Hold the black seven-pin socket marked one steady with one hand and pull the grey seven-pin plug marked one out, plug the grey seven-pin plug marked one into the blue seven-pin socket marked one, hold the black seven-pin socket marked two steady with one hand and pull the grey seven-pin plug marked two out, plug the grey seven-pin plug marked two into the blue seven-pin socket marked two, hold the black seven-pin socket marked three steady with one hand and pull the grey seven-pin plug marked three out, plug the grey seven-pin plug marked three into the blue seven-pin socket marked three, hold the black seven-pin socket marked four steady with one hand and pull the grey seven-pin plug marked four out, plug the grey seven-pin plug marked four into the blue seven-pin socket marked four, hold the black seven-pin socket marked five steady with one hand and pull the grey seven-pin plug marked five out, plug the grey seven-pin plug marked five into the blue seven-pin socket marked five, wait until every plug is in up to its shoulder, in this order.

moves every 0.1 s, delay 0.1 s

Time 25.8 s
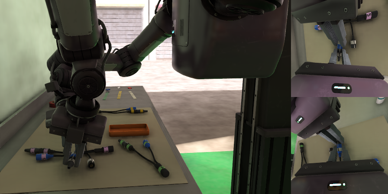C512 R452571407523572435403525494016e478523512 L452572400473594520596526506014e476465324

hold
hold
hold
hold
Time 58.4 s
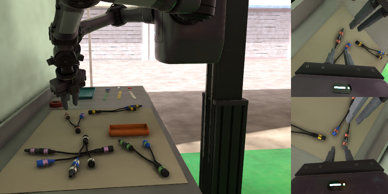C512 R420564523510592461424482438029e463475604 L426564499490589545576478561029e462471405

R490511491502518488500 L494512506495517513500
R493509493502514491500 L495509504496513511500
R496506495502509494500 L497506502497509507500
R498503496501505496500 L498503501498505504500
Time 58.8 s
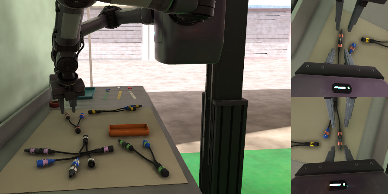C512 R416569520515591461409498458029e456477596 L423570502484590541591497541029e459471412

hold
R501500499 L501500500
hold
hold
R501499499
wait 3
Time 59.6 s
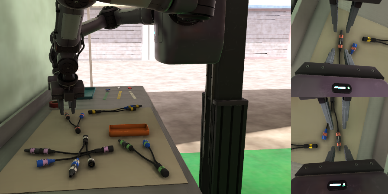C512 R415570519517591461408500461029e455478594 L422570502483590540592500539029e459470414

hold
L501499498
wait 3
R503500496 L500500505
R505501493501501500500 L499501510501501501500
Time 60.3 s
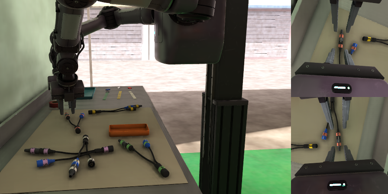C512 R415570519517591461408500461029e455478594 L422570502483590540592500539029e459470413

R506503491 L498503512
R505506490 L497506512500500500500
R504510492 L498510509
R502512496 L500511504
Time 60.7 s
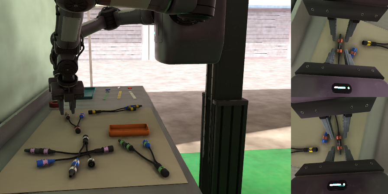C512 R417572516516591462408500462029e454479593 L420572507483590541592500538029e457473418

R502510499 L501510500
R502506499 L501507499
hold
hold
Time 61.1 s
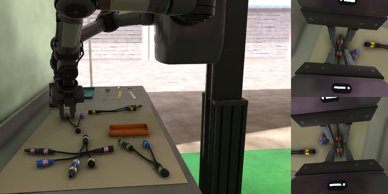C512 R417577515516591462408500462029e453482592 L420577508483590541592500538029e457476420

R501499500500500500471 L501499499500500500471
hold
hold
hold
hold
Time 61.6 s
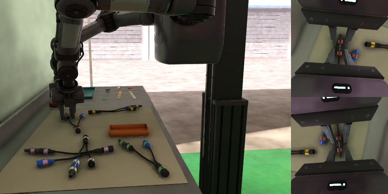C512 R417577515517591461408501462025e453482592 L420577508483590541592500538028e457476420

hold
R501499500
R500499502501500501500
R498498505502500502500
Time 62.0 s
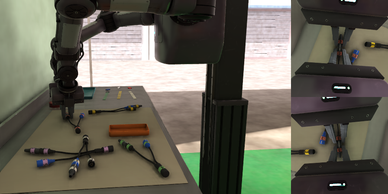C512 R417577515517591461408500462015e453482592 L420577508483590541592500538016e457476420

R497498508503500502500 L502498499
R497498510504500501500
R496500512
R495501514502501501500
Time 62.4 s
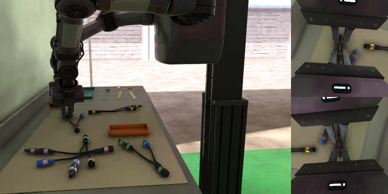C512 R417576516516592463408500461015e453481592 L419576510482589542592500538016e457476420

R495502514500501500500 L504502492
R495503513499501500500
R499500503498500500500 L502499497
hold
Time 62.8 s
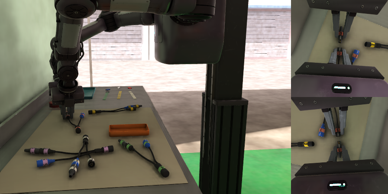C512 R415577521516591462408500461015e454481594 L420577508483590541592500538016e457476420

hold
hold
L501500500500500500515
L501500500500500500513
hold
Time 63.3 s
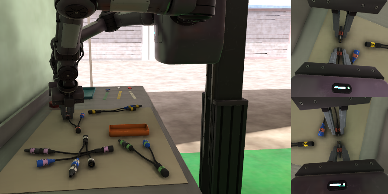C512 R415577521516591461408500461015e454481594 L420577508483590541592500538016e457476420

hold
hold
L501499499
R501498499 L501498499
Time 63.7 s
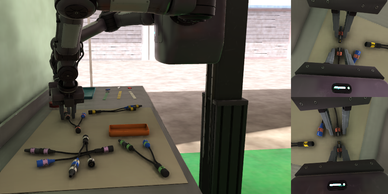C512 R415577521516591461408500461015e454481594 L420577509483590541592500538029e457476420

R501494499 L501494499
R502489500 L501490499
R503487500500501500500 L502487499500501501500
R505487501500502500500 L505486499500502501500
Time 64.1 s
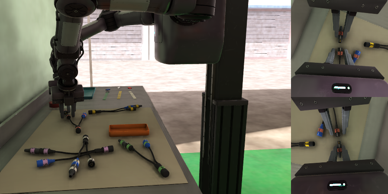C512 R415575521516591461408500461015e455480594 L420575508483590541592500538029e457474420

R512492504500506500500 L510490497500506500500
R519497506500509500500 L515496496500509500500
R523499508500512500500e518500520 L519498495500512500500
R525499509500513500500 L521498495500514500500
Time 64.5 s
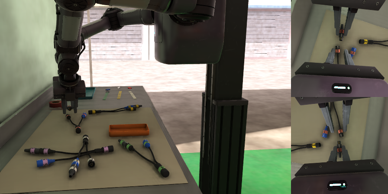C512 R418571523513591460405500468015e460480600 L423571508486590541595500532029e458471417

R524499509499512500500 L519498495500513500500
R521499508499511500500 L517499495500510500500
R515500505500508500500 L512498496500507500500
R510500503501504500500 L508499497500505499500
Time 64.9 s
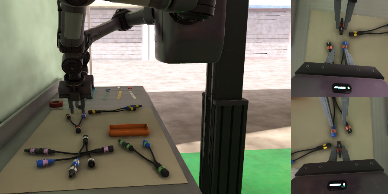C512 R429571527505590458401499488015e470480610 L432570506494590543599501512029e458469415

hold
hold
R501499499500500500500
hold
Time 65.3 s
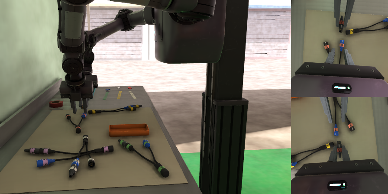C512 R431571528503591458400500492015e472480612 L433570505497590544600500508029e459468414

hold
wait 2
R502500497500501501500 L503499503
R503500495500501502500 L505500507501501501500
R504500495500500502500 L505501510
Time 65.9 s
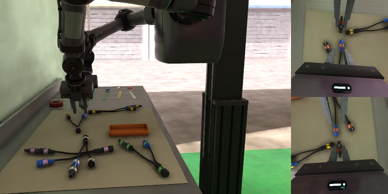C512 R431571528502591458400499492015e472480612 L434570506497590544600500508029e458469415

R504500495500500502500 L504501511500501500500
R504500494500501502500 L502503511
R504500494499501502500 L502505510
R503499494499501502500 L502508507
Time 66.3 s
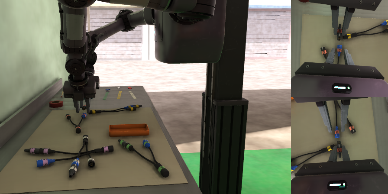C512 R433572526499591458400496493015e473481612 L435572511497590544600500506029e457470419

R504499494500500502500 L501511504
R504500495500500502500 L501510501
L501506499e499501503
R502499498500500501500 L501503499
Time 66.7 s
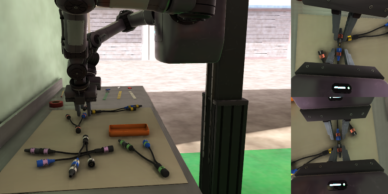C512 R434572524497590457400493494015e473481612 L435575513497590544600500506029e456473422

hold
L501499499
L501499499500500500471
hold
hold
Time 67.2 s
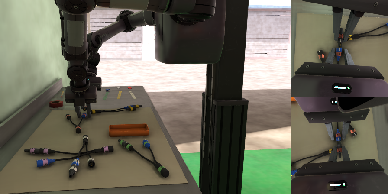C512 R434572523496590457400492494015e473482612 L435577513497590544600500506029e456473422

hold
hold
hold
hold
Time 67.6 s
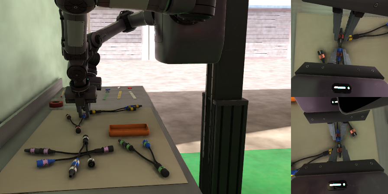C512 R434572523496590457400492494015e473482612 L435577513497590544600500506016e456473422

L501497498
R501500498 L501494497500500498500
R501500497 L501491496500500497500
R501500497 L501490496501500497500
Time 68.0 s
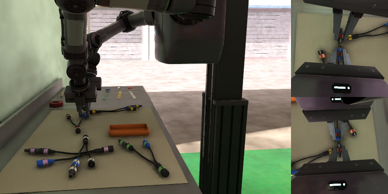C512 R434572523496590457400492494015e473482612 L435576513498590544600499506016e456472422

R501499497 L502492496501500497500
R501499497 L502495496500500497500
L501497497
R501500498 L501498499500500499500
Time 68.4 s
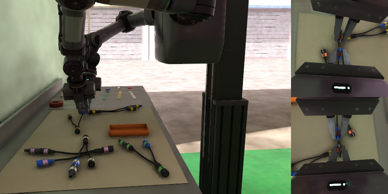C512 R434572522496590457400492494015e472482612 L435573511503590544600494506016e457471420

L501499499
hold
hold
hold
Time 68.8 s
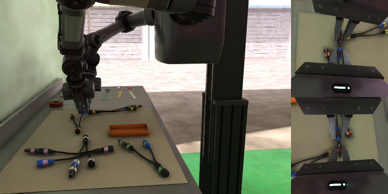C512 R434572522496590457400492494015e472482611 L435572511504590544600493506016e457471420

hold
hold
hold
hold
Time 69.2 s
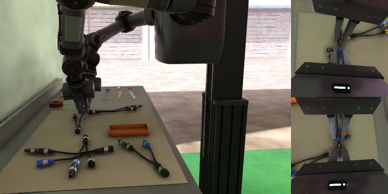C512 R434572522496590457400492494015e472482611 L435572511503590544600493506016e457471420

hold
hold
R502499498501500500500
R503499497
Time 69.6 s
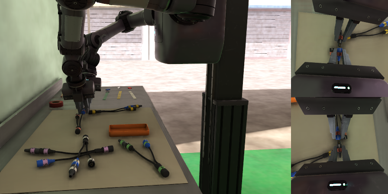C512 R434572522496590457400492494015e472482611 L435572511503590544600493506016e457471420

R503499496501500499500
R502499497
R501499497
R501499495
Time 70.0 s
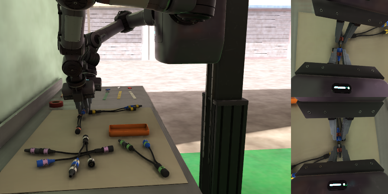C512 R435572520497591458400493494015e471482610 L435572511503590544600493506016e457471420

R501500494499500501500
R501500494
R501499496499500500500
hold
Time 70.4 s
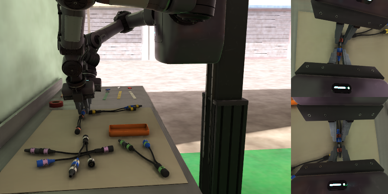C512 R435572519496591458400493494015e470482610 L435573511504590544600493507016e457471420

R501499497
hold
hold
R502499494498500500500
R502499491497500500500
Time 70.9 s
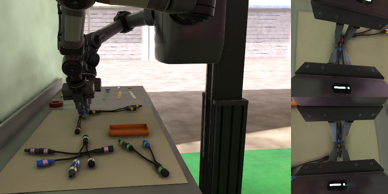C512 R435572519496590457400493494015e470482610 L435573511504590544600493507016e457471420

R501498489496500500500e495499496
R501498486496499500500
R502498485496499500500
R502497485
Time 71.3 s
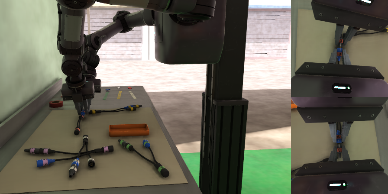C512 R435573517496589455400493495015e469482609 L435573509504590542599493507016e457470420

R502497485496499500500
R502498486495499500500
hold
hold
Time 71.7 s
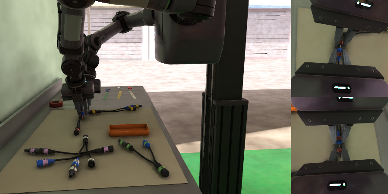C512 R435573515497589454400494495015e469483609 L435573509504591541600493507016e457470420

R502497493499499501500
R502497498501499501500
R502497503502499500500
R501497506503500500500
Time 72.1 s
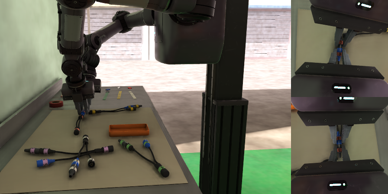C512 R435573516496590456400493494015e469482609 L435573509504590542600493507016e457470420

R501498506503500500500
R501499504502500500500
hold
hold
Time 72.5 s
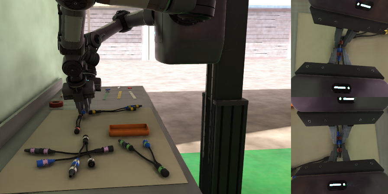C512 R435572518496591459400493494015e469482609 L435572512504589545600493506016e457471420

hold
hold
hold
hold
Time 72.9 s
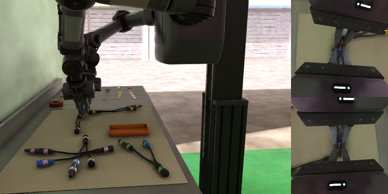C512 R435572518496591459400493494015e469482609 L435572512504589545600493506016e457471420

hold
hold
hold
hold
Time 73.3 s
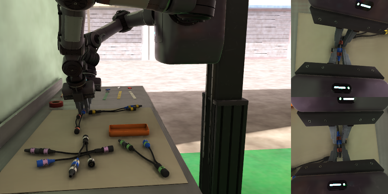C512 R435572518496591459400493494015e469482609 L435572512504589545600493506016e457471420

hold
hold
hold
hold
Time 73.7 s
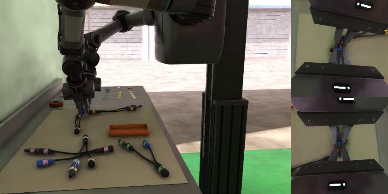C512 R435572518496591459400493494015e469482609 L435572512504589545600493506016e457471420

hold
hold
hold
hold
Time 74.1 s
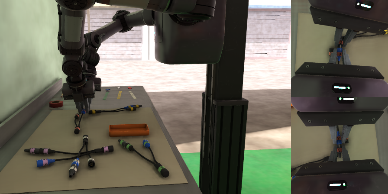C512 R435572518496591459400493494015e469482609 L435572512504589545600493506016e457471420

hold
hold
hold
hold
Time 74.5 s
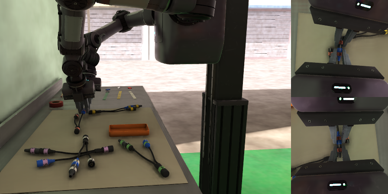C512 R435572518496591459400493494015e469482609 L435572512504589545600493506016e457471420

hold
hold
hold
hold
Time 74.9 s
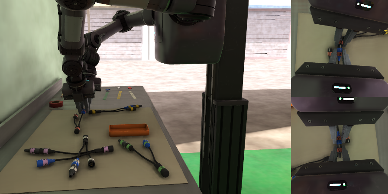C512 R435572518496591459400493494015e469482609 L435572512504589545600493506016e457471420

hold
hold
hold
hold
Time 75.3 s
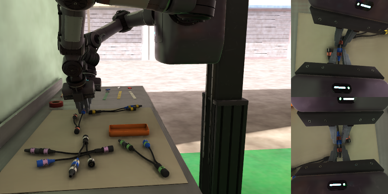C512 R435572518496591459400493494015e469482609 L435572512504589545600493506016e457471420

hold
hold
hold
hold
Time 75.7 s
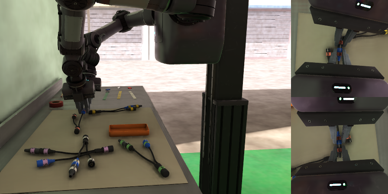C512 R435572518496591459400493494015e469482609 L435572512504589545600493506016e457471420

R503500498499500500500 L503500496
R506500495498499500500 L506500494
R508499493 L509499493
R509500493 L510500492
